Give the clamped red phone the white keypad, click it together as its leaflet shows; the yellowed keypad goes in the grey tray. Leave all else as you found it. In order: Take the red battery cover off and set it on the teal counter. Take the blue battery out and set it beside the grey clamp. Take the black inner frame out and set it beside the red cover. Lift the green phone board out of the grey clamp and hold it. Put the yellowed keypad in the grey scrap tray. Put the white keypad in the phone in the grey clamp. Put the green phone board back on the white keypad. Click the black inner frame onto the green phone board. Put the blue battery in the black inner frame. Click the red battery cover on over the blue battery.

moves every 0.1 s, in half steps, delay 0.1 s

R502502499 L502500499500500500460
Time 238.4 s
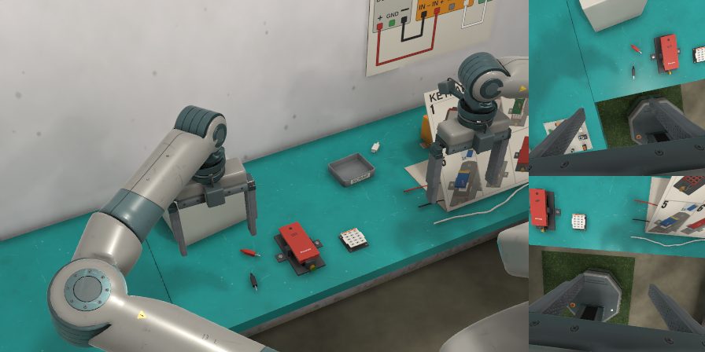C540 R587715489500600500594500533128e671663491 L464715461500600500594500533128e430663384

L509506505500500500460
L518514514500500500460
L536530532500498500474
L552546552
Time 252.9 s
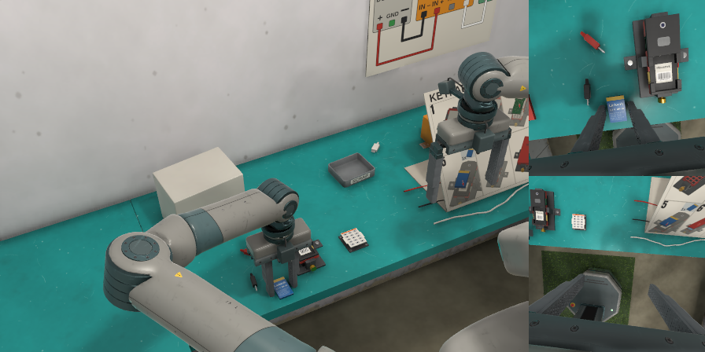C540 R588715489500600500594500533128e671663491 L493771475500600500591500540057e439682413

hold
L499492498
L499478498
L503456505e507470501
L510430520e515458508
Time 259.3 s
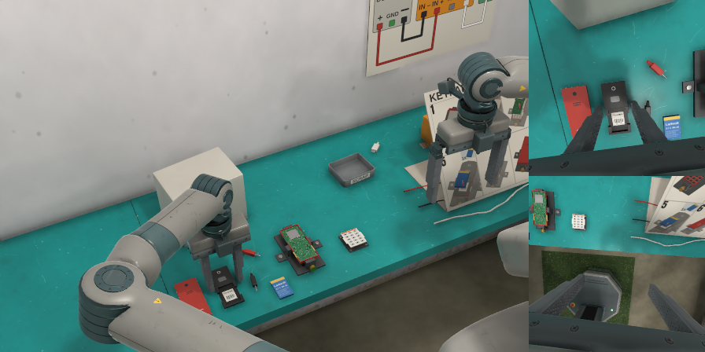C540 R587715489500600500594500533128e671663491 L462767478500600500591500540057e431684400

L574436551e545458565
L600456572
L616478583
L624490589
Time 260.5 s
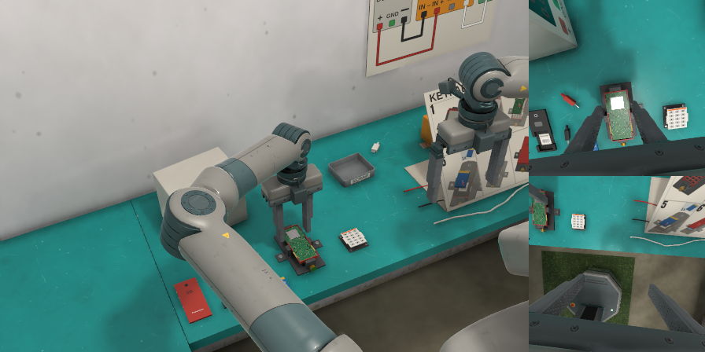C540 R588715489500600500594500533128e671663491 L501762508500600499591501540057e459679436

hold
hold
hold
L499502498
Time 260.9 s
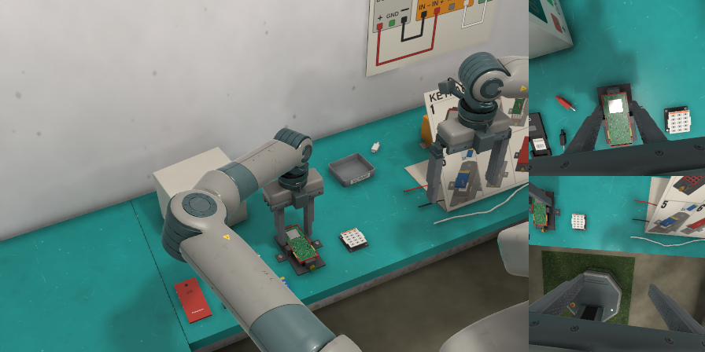C540 R588715489500600500594500533128e671663491 L502765508500600500591500540057e459682436

hold
hold
hold
hold
L498500496
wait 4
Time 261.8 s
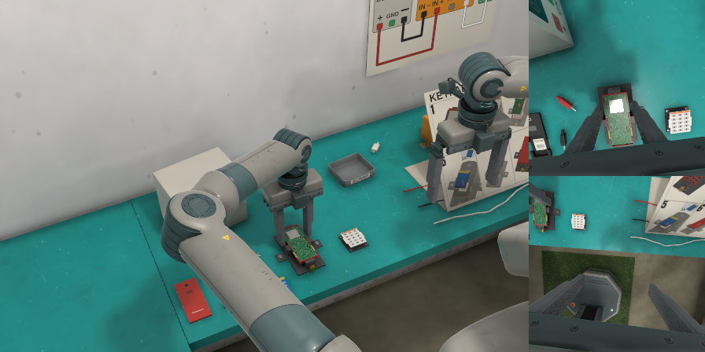C540 R588715489500600500594500533128e671663491 L501765508500600500591500540057e459682436

R501502497500500500460 L499500498502500499488
R501502497500500500460
R501502497500500500460
R499500498500500500468
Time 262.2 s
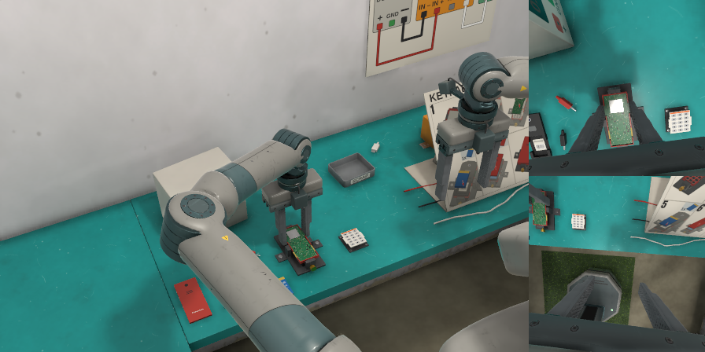C540 R588715489500600500594500533085e671663491 L501765508500600500591500540048e459682436

L501502497501500502496
hold
R492504497 L501496497
R479512499 L499488498500500500500
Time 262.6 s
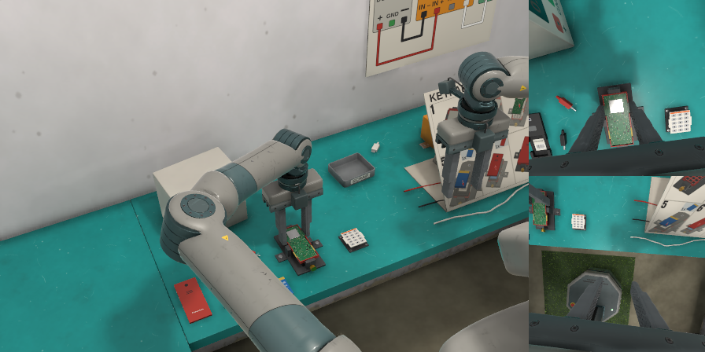C540 R588715489500600500594500533056e671663491 L501765508500600500592500540048e459681436

R453524500 L491472495
R426536503500498500500 L480456490
R400548504 L451450477
R381556507502496499500e386516527 L420458464e452476452
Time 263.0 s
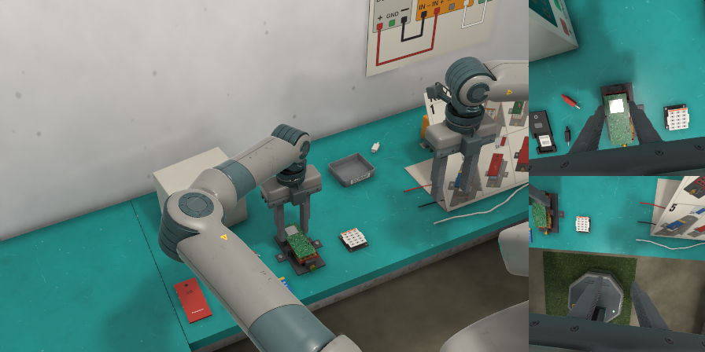C540 R580718490500600499594500534056e666664493 L500760508500600500591500540048e458680435

R371560510503496501500e376518525 L392472453e439484434
R367564510e372522520 L374482443e432492424
R367564510501496502500e372528516 L368492440e430500421
R368564509 L365494439e433504417
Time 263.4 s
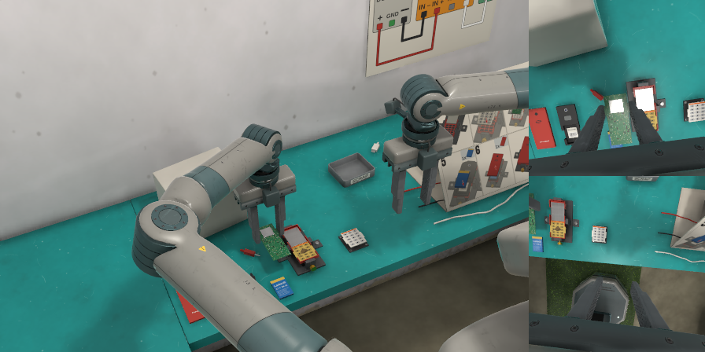C540 R561727491501600500594500535056e648666497 L484756501500600500592500540048e449677426

R368564509501496502500 L369496442e439508421
R368564509 L374496443e446510426
R368564511503496501500 L391496451e458506436
R368564511 L416498461
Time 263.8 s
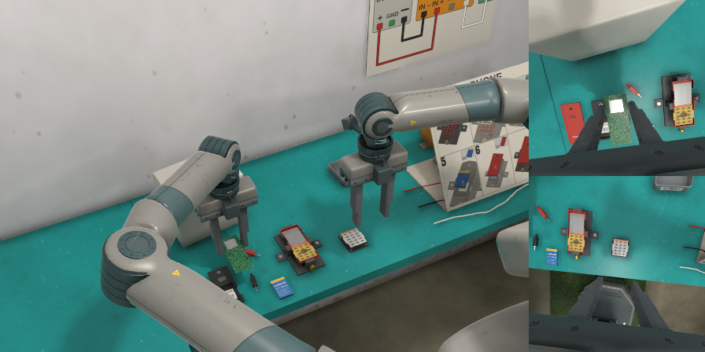C540 R540737493501600499593500537056e627671498 L464755492501600501592499540048e439678412

R369564510502496504500 L445498474
R371564510502496504500
R381568511 L489498492
R393574510 L498500496
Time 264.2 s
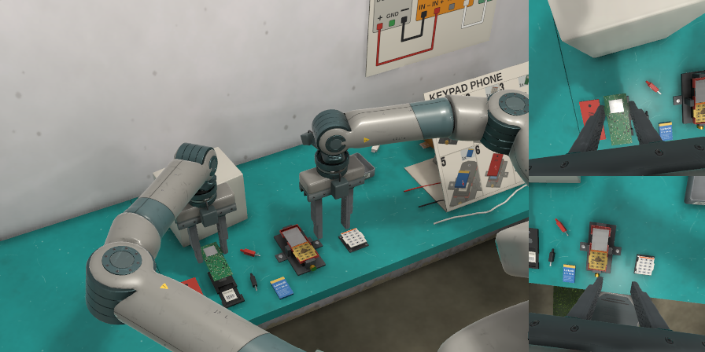C540 R520747494501600499592500539056e607678495 L455755488500600500591500540048e435679405

R419574506 L501500497
R448566503501498502500
R474550502
hold
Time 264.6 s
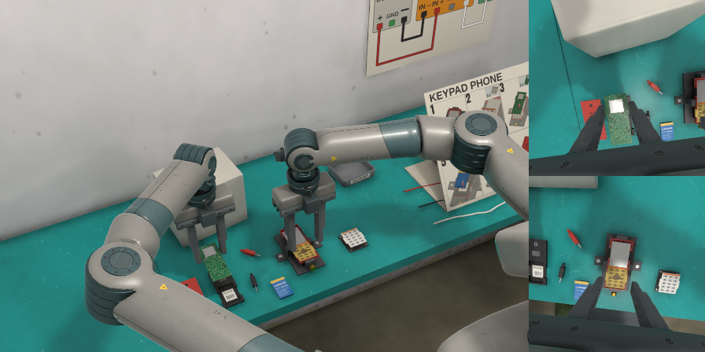C540 R507758495501600499592500540056e593686490 L454755487500600500592500540048e434679405

hold
hold
hold
hold
hold
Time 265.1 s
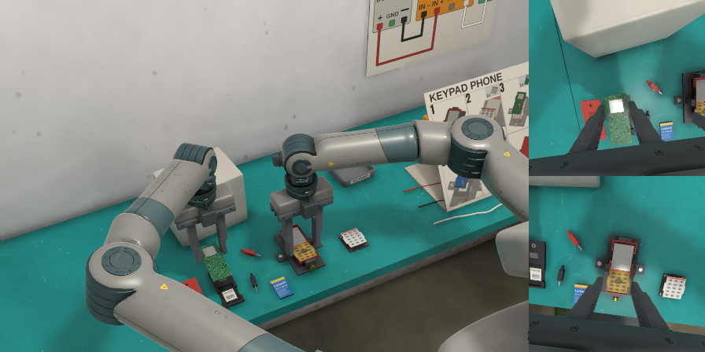C540 R506760496500600499592500540056e591688490 L454755488500600500592500540048e434678405

hold
R505500497 L504500500
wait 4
R504512500
R505522502503500501500
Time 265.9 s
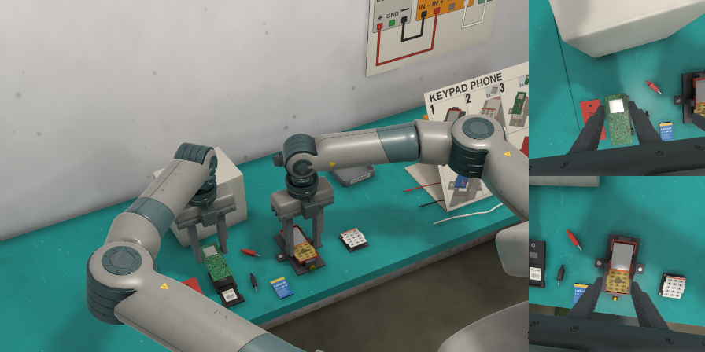C540 R506760495500600499592500540056e592688490 L454755488500600500592500540048e434679405

R506528504
R505526502
R504518500
R504512498
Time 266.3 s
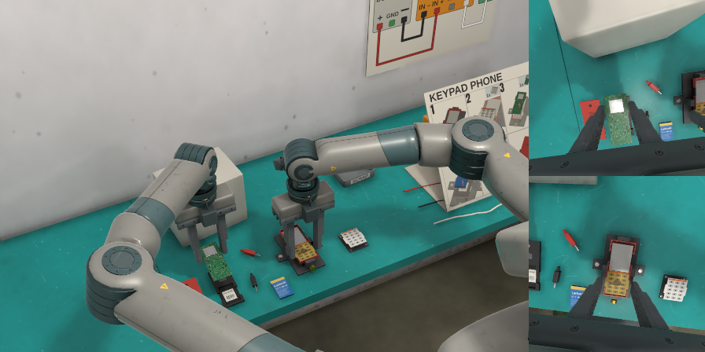C540 R507763496500600501592500540056e592690490 L454755488500600500592500540048e435679405

hold
hold
hold
hold
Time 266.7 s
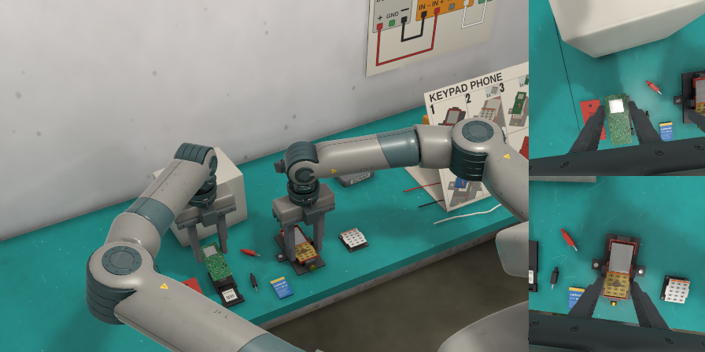C540 R507765496500600501592500540056e592691491 L454755488500600500592500540048e435679405

R502500499500500500489
hold
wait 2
R503496501500500500496
R503488501
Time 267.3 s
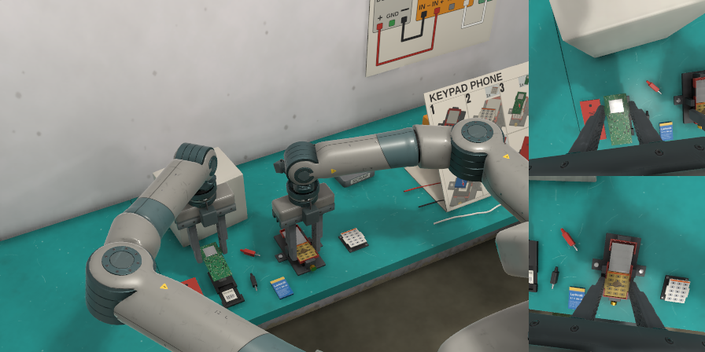C540 R507765496500600500592500540048e592691491 L454755488500600500592500540048e435679405

R506474504
R510460511
R522454536504500503500
R535458567506498504500
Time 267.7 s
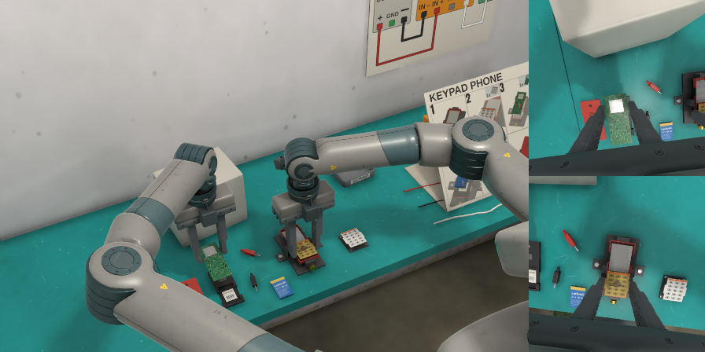C540 R507762497500600500592500540048e593689491 L454755488500600500592500540048e435679405

R550472598509498505500
R560484618512496505500
R565494628514496506500
R567498632514496506500
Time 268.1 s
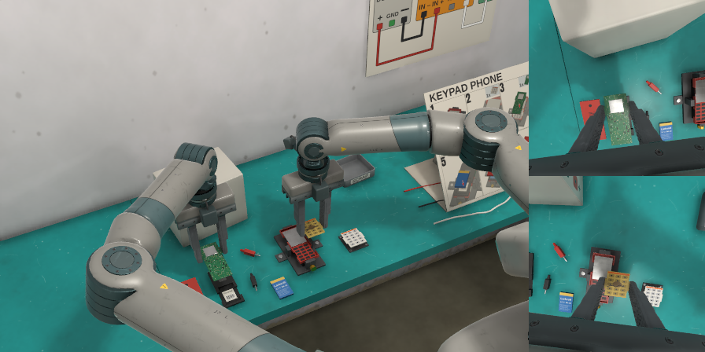C540 R513756509498600504591500541048e599686493 L455755488500600500592500540048e435679405

R566500635514496506500
R568502634514496506500
R569502636514498506500
R568500634514498506500
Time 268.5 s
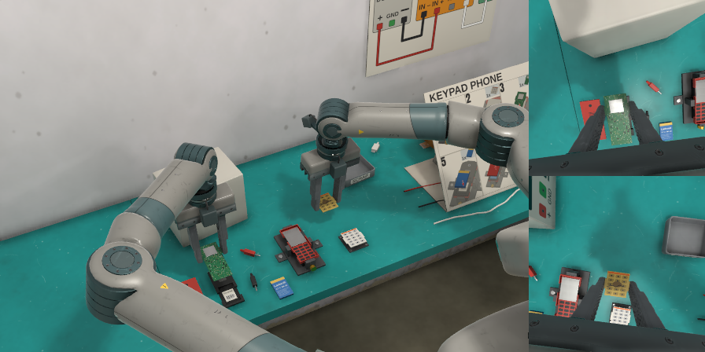C540 R523756530494599511590501543048e608687497 L454755488500600500592500540048e434679405

R568500634514496506500
R566498635516496506500
R566502630516496506500
R563504625514498506500
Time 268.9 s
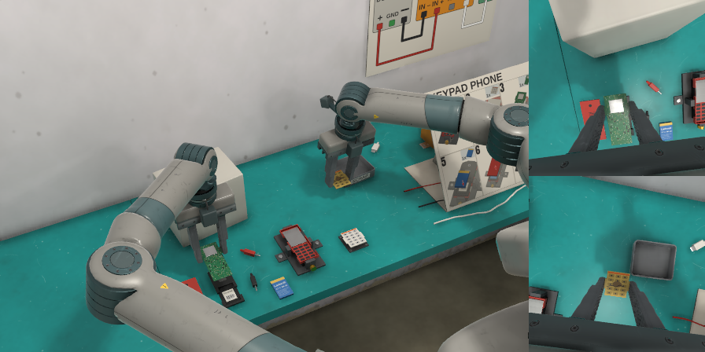C540 R533756551491598517589501545048e614689499 L454755488500600500592500540048e434679405

R555510604512498505500
R540518578509498505500
R526518548
R514514524
